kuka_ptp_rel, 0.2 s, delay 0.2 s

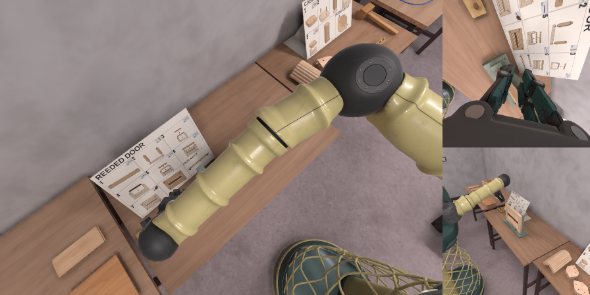R joints 105 15 58 87 82 84 44, 847 -53 269, 25 -46 -85, 39 -75 53, 19. Torso joints 770. Base. Camera 660 -18 952, 19 -34 -92, -90 -44 -3

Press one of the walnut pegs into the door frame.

PTP_REL {A1 -3.12, A2 -2.52, A3 -1.37, A4 -1.94, A5 -8.44, A6 -2.63, A7 15.25}
